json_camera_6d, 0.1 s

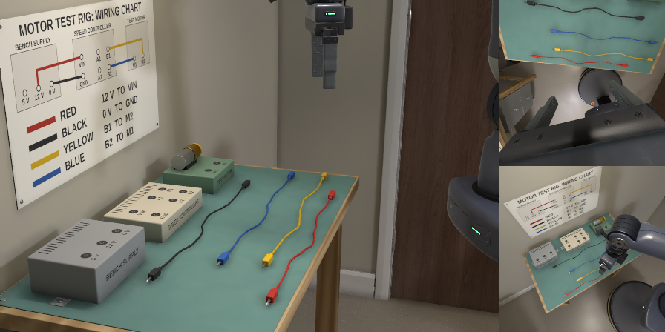R 125 -153 1137, 2 95 30, -7 -30 95, 100. Base. Camera 524, -1 -95 -32
{"arm": {"position": [0.125, -0.153, 1.137], "rotation": [-0.997, 0.041, -0.060, -0.070, -0.302, 0.951], "gripper": 0.100}, "base": [0.000, 0.000, 0.000]}

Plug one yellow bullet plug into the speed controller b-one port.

{"arm": {"position": [0.110, -0.124, 1.132], "rotation": [-0.991, 0.034, 0.128, 0.116, -0.237, 0.965], "gripper": 0.060}, "base": [0.000, 0.000, 0.000]}
